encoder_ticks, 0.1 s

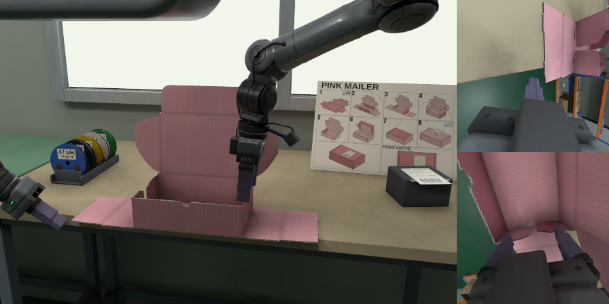R joints 69 30 -104 95 -62 -18 61, 416 -115 936, 0 9 -100, 100 2 1, 88. L joints 27 66 -89 84 -5 25 94, 330 315 846, 27 -69 -67, -22 -72 65, 0. Torso joints 607. Base. Camera -471 -266 1285, 94 21 -28, 21 -98 0
2835,2388,862,3130,1346,1845,2737,88,2350,2800,1038,3009,1988,2336,3113,0,607,0,0,2048

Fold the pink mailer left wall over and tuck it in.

2824,2384,855,3120,1358,1840,2731,89,2339,2776,1042,3011,1996,2311,3110,0,606,0,0,2048
